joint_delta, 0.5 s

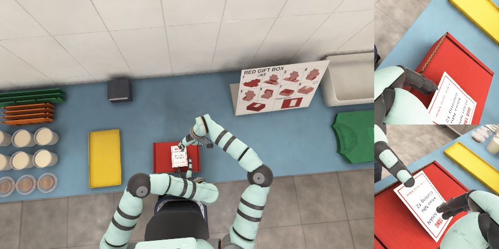R joints 115 50 -99 78 -63 87 100, 522 -93 942, -23 -22 -95, -16 97 -18, 81, tips 13 -10 103, 18 89 104, 3 90 106. L joints 128 8 -95 96 -140 130 50, 441 -54 941, 93 18 -31, 36 -57 74, 81, tips 12 10 103, 17 -81 106, 3 -89 105. Torso joints 165. Base. Camera 405 -71 1990, 21 0 -98, -4 -100 0

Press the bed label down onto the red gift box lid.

R481484500500496474502500t500500500i500500500m500499500 Lt500500500i500500500m500500500 B500500500
